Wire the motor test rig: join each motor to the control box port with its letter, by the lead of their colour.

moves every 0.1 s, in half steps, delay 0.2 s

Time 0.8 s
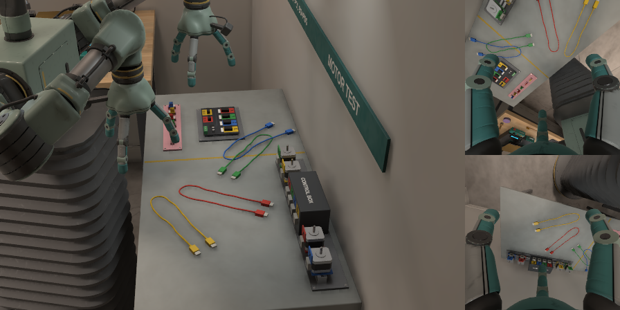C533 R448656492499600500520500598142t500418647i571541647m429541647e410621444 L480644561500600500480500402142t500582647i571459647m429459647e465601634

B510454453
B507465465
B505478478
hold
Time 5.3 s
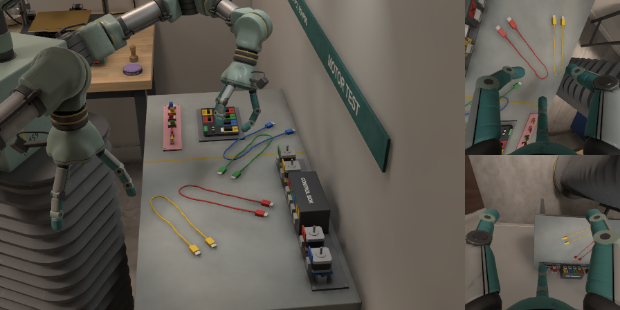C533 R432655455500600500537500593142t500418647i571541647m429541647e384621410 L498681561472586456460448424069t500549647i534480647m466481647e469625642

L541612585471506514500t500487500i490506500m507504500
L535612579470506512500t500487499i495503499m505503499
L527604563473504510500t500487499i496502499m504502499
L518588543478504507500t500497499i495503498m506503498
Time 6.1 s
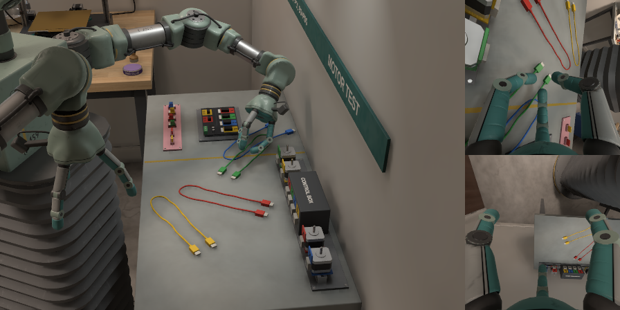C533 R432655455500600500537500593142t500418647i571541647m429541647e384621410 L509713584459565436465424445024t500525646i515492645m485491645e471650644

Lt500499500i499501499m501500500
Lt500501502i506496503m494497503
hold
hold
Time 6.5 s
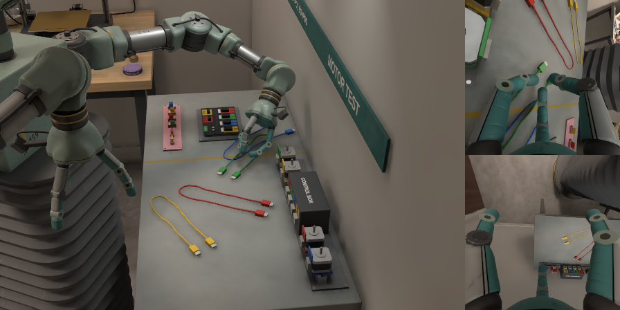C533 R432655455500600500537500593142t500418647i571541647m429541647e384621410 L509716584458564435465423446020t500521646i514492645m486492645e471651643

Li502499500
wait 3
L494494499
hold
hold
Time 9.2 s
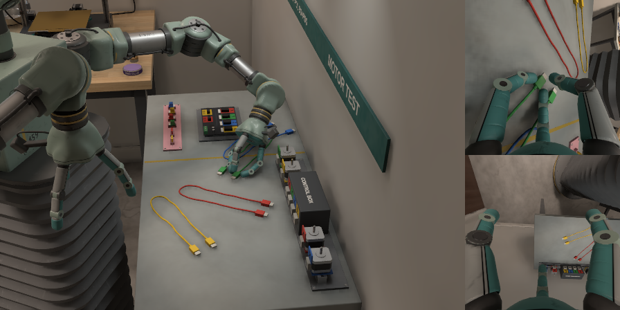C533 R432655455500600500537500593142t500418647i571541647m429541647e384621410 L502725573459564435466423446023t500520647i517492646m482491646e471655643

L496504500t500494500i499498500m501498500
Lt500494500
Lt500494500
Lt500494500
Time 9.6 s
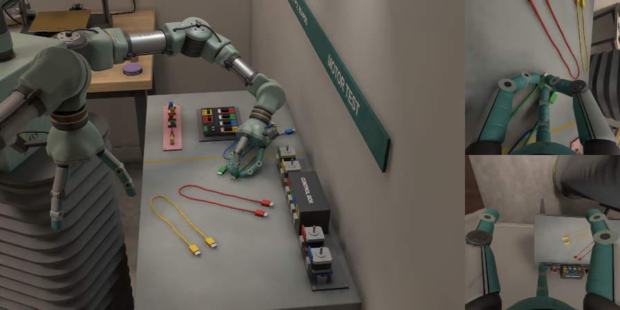C533 R432655455500600500537500593142t500418647i571541647m429541647e384621410 L502725573459564435466423446013t500513647i514495646m485495647e471655643

Lt500498498i496499499m505499499
Lt500496496i491502497m509502497
Lt500494495i488504495m513504495
hold
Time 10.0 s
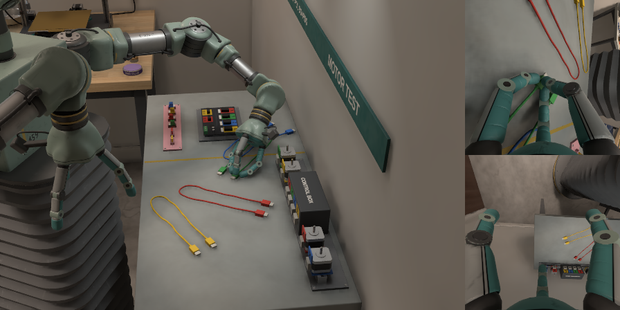C533 R432655455500600500537500593142t500418647i571541647m429541647e384621410 L502725573459564435466423446009t500506647i514495646m485495646e471655643

Lt500496498
Li488502495m511502495
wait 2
L496490500499498498500t500495497i486503493m514503493
L497480502498494497500i485503493
L497470502494486494500
L497466502491476494500t500496498i485504492m515504492
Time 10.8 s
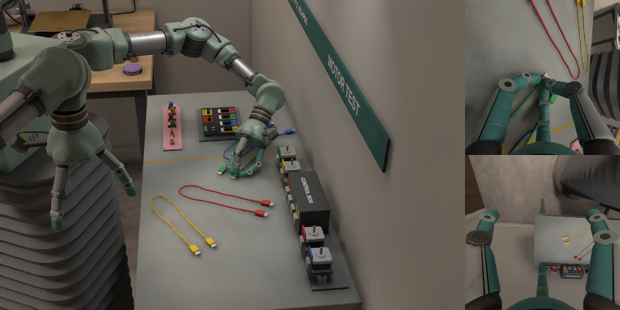C533 R432655455500600500537500593142t500418647i571541647m429541647e384621410 L502725573460564435466423446006t500505645i514496646m487496646e471655643

L497468502488466491500t500497499
L498470504486460492500e451492561
L498474504485454495500i484504492e450494557
L498478504485452498500
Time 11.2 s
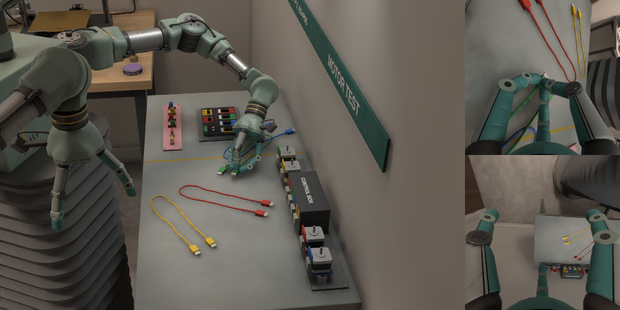C533 R432655455500600500537500593142t500418647i571541647m429541647e384621410 L502721573469563428469422445005t500504644i513496646m487496646e466654650

L498482504484452501500
L499486506485452502500t500498499
L499488503486452504500m516503492
L499488503487450506500
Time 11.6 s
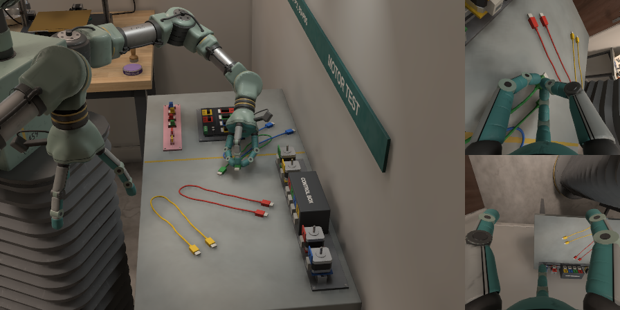C533 R432655455500600500537500593142t500418647i571541647m429541647e384620410 L503718573487558419480419445005t500504644i513496646m487496646e458653660

L498490501488450507500i484503492
L499490503487450510500
L500490500489452512500
L501492502489452512500
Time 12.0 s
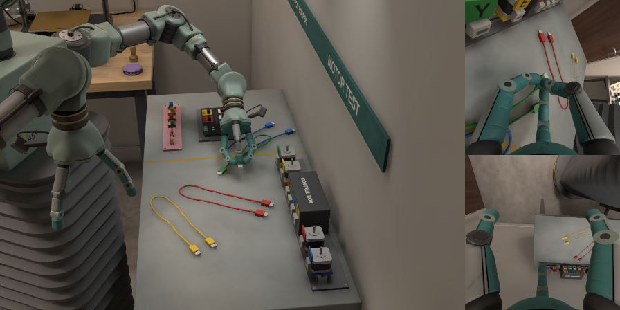C533 R432655455500600500537500593142t500418647i571541647m429541647e384621410 L504716574511551414499414449005t500504644i513496646m487496646e450654666

L500492500491452512500
L501494502491452512500
L500494500492452514500t500499499
L503494501492452514500m516503491
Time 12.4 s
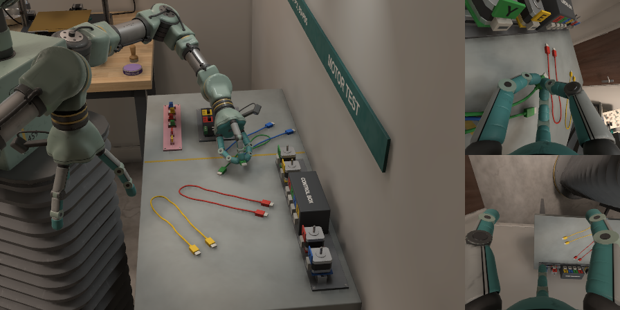C533 R432655455500600500537500593142t500418647i571541647m429541647e384621410 L505715574528547416515412456005t500504644i513496646m487496646e445654669

L502494499495452515500
L504494500495452515500i483503491
L503494498498452515500
L504496500499452517500
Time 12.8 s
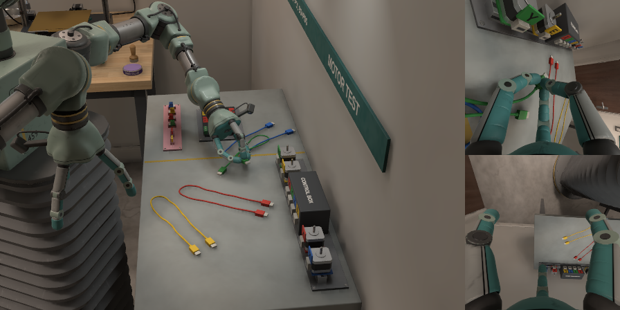C533 R432655455500600500537500593142t500418647i571541647m429541647e384621410 L506715575548547426535412467005t500504644i513496646m487496645e444652670

L504496500501452516500m517503492
L504496500502452515500
L507496500506452513500
L507496500507452512500m517503491e554502457
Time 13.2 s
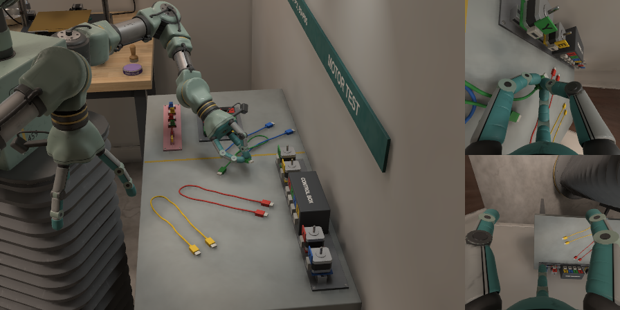C533 R432655455500600500537500593142t500418647i571541647m429541647e384621410 L507714575561551439550416480005t500504644i513496645m487496645e447652668

L509498499510450513500
L511498498512450511500
L515498498514452510500i482503491
L518498498517452508500t500499500
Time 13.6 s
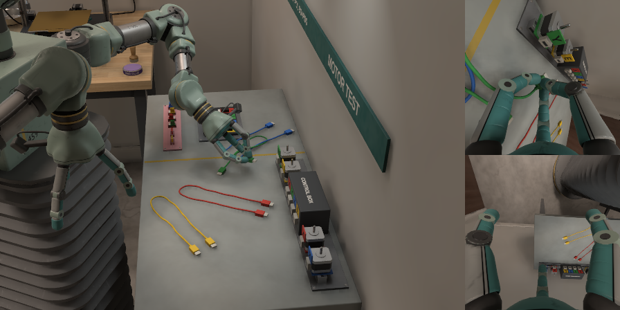C533 R432655455500600500537500593142t500418647i571541647m429541647e384621410 L509714575570556456559420491005t500504644i513496645m487496645e454652663

L521500499522454505500e576498410
L523500500524456501500e575494401
L526500500523464500500e561498413
L526502500521472499500e547498428
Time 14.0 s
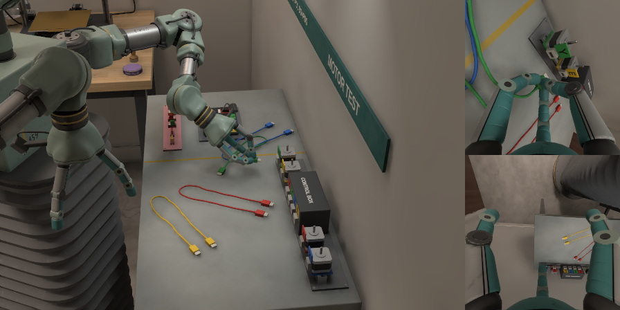C533 R432655455500600500537500593142t500418647i571541647m429541647e384621410 L512715576575564483565424503005t500504644i513496645m487496645e465653651

L524502501
L520500502
L514498503503496498500
L508498502502498499500
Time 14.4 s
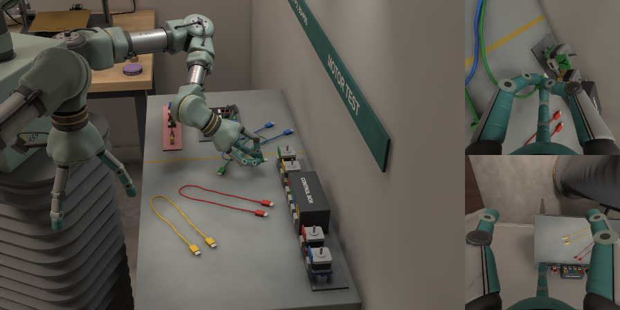C533 R432655455500600500537500593142t500418647i571541647m429541647e384621410 L516716576576565504565424505005t500504644i513496645m487496645e474652640

hold
hold
L498498501
hold
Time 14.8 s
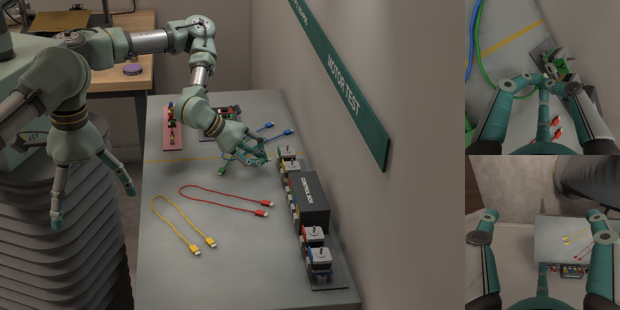C533 R432655455500600500537500593142t500418647i571541647m429541647e384621410 L519716577576564506564423505005t500504644i513496645m487496645e474652638

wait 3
L498498501
hold
hold
L507500503501500494500
L517500504501500490500
L519500504501500490500
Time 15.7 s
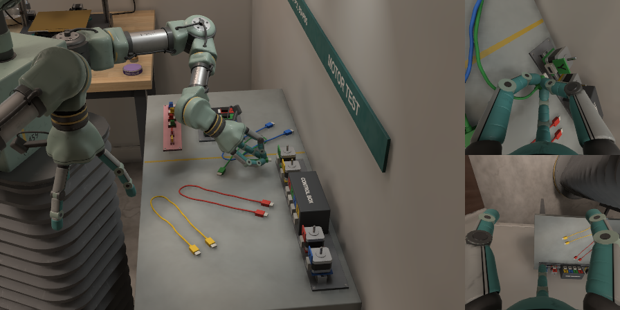C533 R432655455500600500537500593142t500418647i571541647m429541647e384621410 L519716577576564506564423505005t500504644i513496645m487496645e474652638

L518500503
L514498503
L511498503
hold
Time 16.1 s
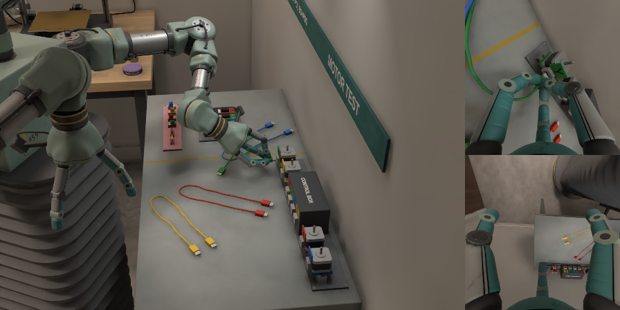C533 R432655455500600500537500593142t500418647i571541647m429541647e384621410 L522717577579561506561421505005t500504644i513496645m487496645e474653638

hold
hold
L503498501
hold
hold
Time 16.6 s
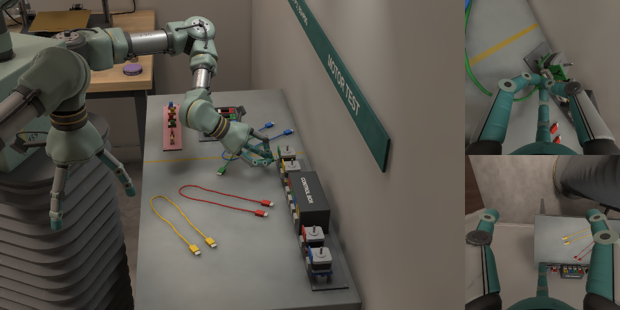C533 R432655455500600500537500593142t500418647i571541647m429541647e384621410 L523717577579561506561421505005t500504644i513495645m487496645e474653638

L506498501t500496498i477506486m523506486
L508498502t500495498i476507485m524507485
L513498502
L513498502
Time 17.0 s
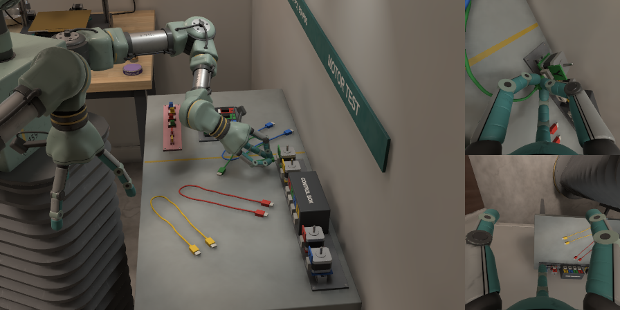C533 R432655455500600500537500593142t500418647i571541647m429541647e384621410 L523717577579561506561421505005t500503644i513495645m487495645e474653638

L514498503
L514500503t500497498
hold
L511500503
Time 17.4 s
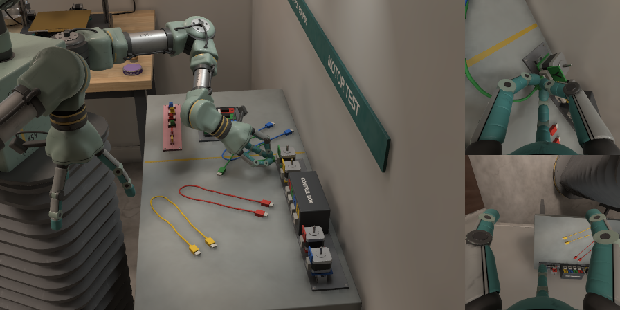C533 R431655455500600500537500593142t500418647i571541647m429541647e384621410 L524717577579561506561421505004t500502644i513495645m487495645e474653638

hold
hold
hold
L507498503
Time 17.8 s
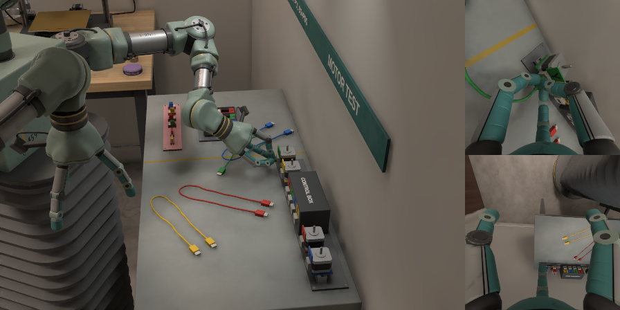C533 R432655455500600500537500593142t500418647i571541647m429541647e384621410 L525717577579561506561421505004t500502643i513495645m487495645e474653638

hold
L508498502
Lt500498499i475507484m524507485
hold
hold
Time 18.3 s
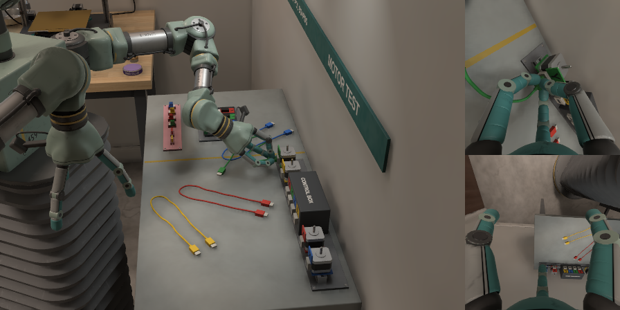C533 R431655455500600500537500593142t500418647i571541647m429541647e384621410 L525717577579561506561421505004t500502643i513495645m487495645e474653638

L501500502t500499500i478506487m522506487
L497498502i480505488m521505488
L494498501i481505490m519504490
L494498501t500499500i482504490m518504490
L494498501i482504491m518504491
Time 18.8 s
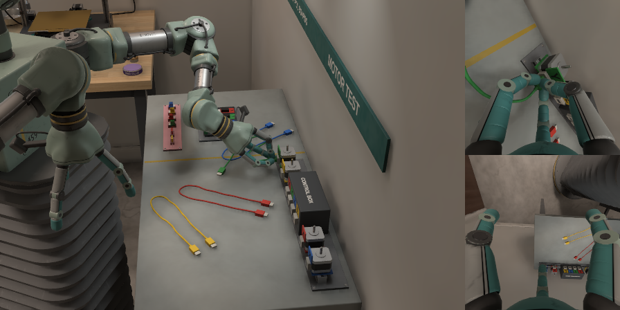C533 R432655455500600500537500593142t500418647i571541647m429541647e384621410 L525717577579561506561421505004t500503644i513495645m487495645e474653638

L494498501t500499500i483504491m517503491
Lt500499500i483504492m517503492
Li484504492
Lt500500499
Lm517503492
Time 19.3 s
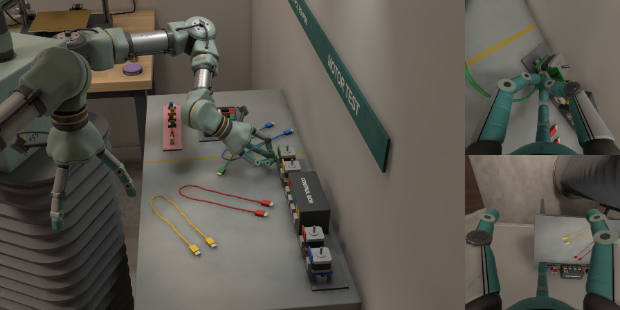C533 R432655455500600500537500593142t500418647i571541647m429541647e384621410 L525717577579560506560420505005t500503645i513495645m487495645e474653638

Lt500499500i492502496m509501496
Lt500499500i500499500m500499500
Lt500501500i501499500m499499500
Lt500503500i502498500m498498500
Lt500504500i503498500m497498500
L498496501t500513501i507495500m494495500
Lt500513502i505495501m494494501
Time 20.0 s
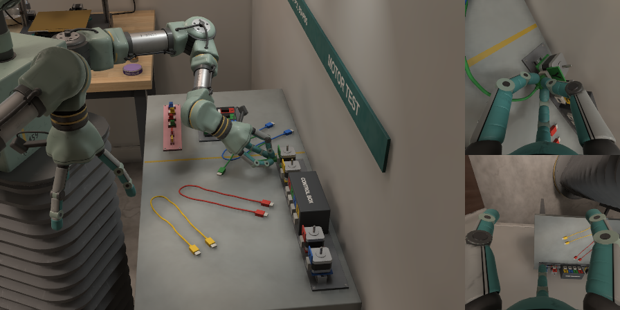C533 R432655455500600500537500593142t500418647i571541647m429541647e384621410 L524717577579561506560420505010t500506644i515494645m484495646e474653638

Lt500511502i502497501m497495501
Lt500505501i499499501m501498501
Lm503500500
L493496500t500501500
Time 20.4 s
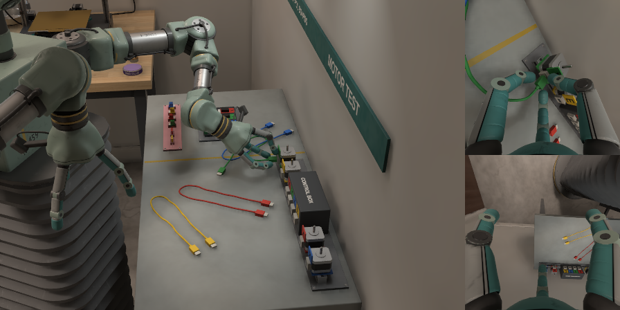C533 R432655455500600500537500593142t500418647i571541647m429541647e384621410 L524717578579561506561421505028t500519646i520490646m479489647e474653639

L485494498
L473486498
L461472498
L453452496
L448430497
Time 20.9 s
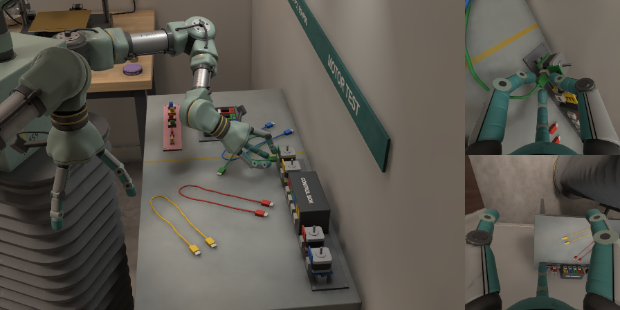C533 R432655455500600500537500593142t500418647i571541647m429541647e384621410 L523716577579561506560420505026t500521647i519490647m481489647e474653639

L448424485500504500500
L452434464501514502500e512464485
L454456434500524504500e518474465
L453482405501534506500e530484442
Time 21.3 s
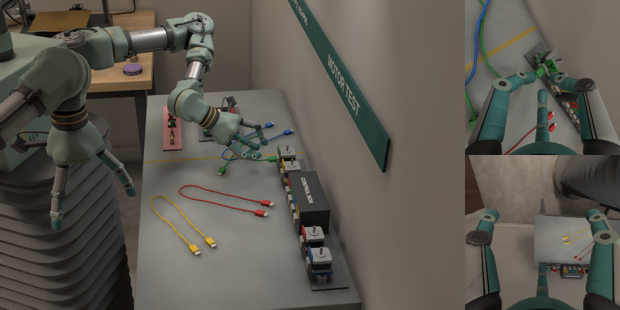C533 R432655455500600500537500593142t500418647i571541647m429541647e384621410 L515707577579561506560420505026t500521647i519490647m481489647e474650640

L451504387501540506500e536498428
L452520377500542504500
L458532375500542504500
L466542377499540503500
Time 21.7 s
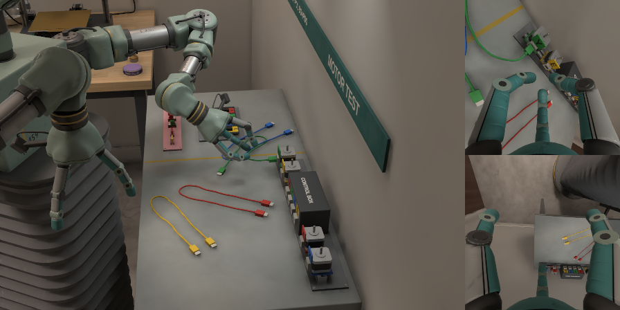C533 R432655455500600500537500593142t500418647i571541647m429541647e384621410 L508703564578563494562422495026t500521647i519490647m481489647e477646633

L476550390499536503500
L489552410498530501500
L500544439498520501500
L507532465
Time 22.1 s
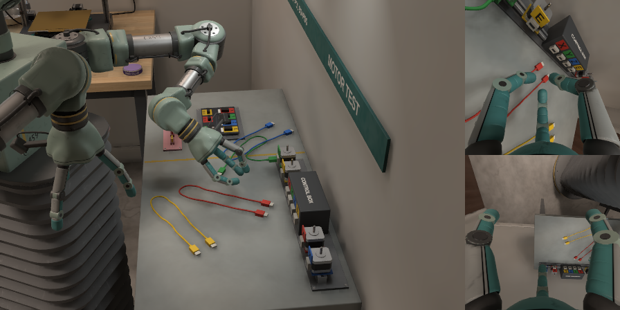C533 R432655455500600500537500593142t500418647i571541647m429541647e384621410 L502709543573564477561423480026t500521647i519490647m481489647e482651620

L507518484
L503508493
L502502499
hold
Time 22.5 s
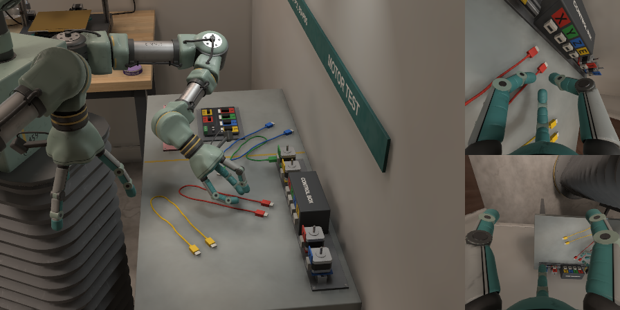C533 R432655455500600500537500593142t500418647i571541647m429541647e384621410 L503715535571565471560424476026t500521647i519490647m481489647e483655615

hold
hold
hold
L510500496
L522506491
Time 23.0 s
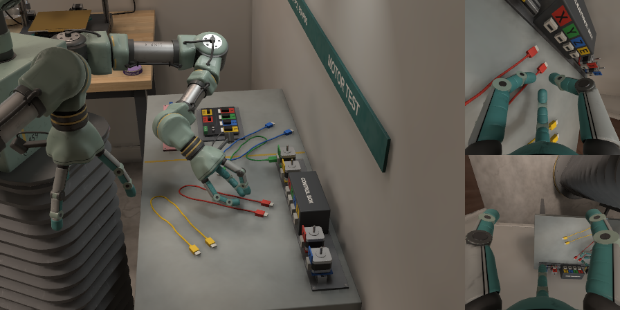C533 R432655455500600500537500593142t500418647i571541647m429541647e384621410 L503716535571565471560424476026t500521647i519490647m481489647e483656615

L543516482
L555528478
L551538480
L535540485
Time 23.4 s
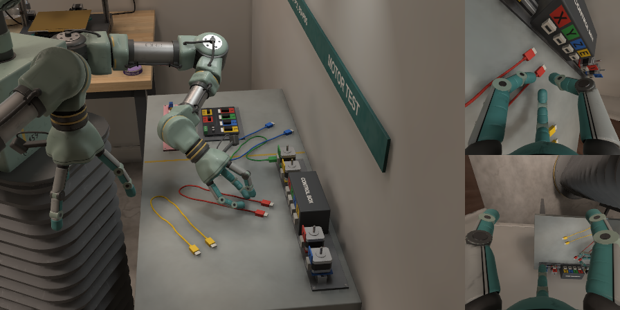C533 R432655455500600500537500593142t500418647i571541647m429541647e384621410 L508718533571565471560424476026t500521647i519490647m481489647e483656614

L519536493
L508528497499502498500
hold
Li500498500
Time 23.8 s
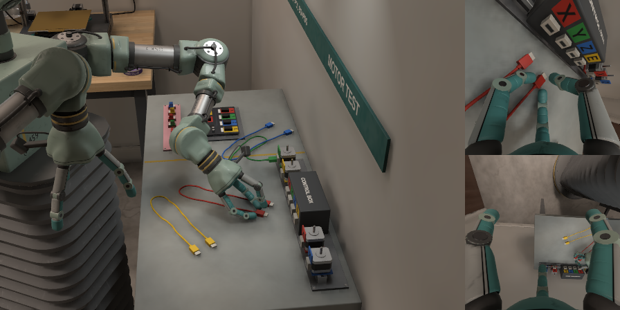C533 R432655455500600500537500593142t500418647i571541647m429541647e384621410 L513724530571565471560424476026t500521647i519490647m481489647e484659612

Li500496501
Li500495501m499495502
Li500494501
Li500493502m499494502
